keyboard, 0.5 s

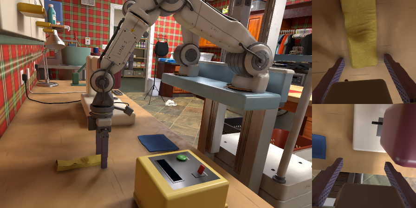R -127 68 942, 0 100 0, -42 0 91, 80. L -146 330 573, 0 100 0, -43 0 90, 76. Camera 344, 2 24 97, 100 -8 0

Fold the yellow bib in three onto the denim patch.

L> r1 x46
